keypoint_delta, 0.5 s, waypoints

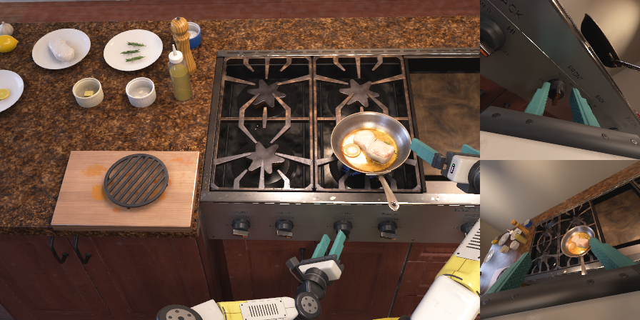R 347 1041 796, -27 50 82, 93 35 10, 110. L 152 1500 854, 38 24 89, 78 -60 -18, 39. Camera 2348, -6 80 60, 100 7 0

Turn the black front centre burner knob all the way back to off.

R500500500 L553570510452439522456430520
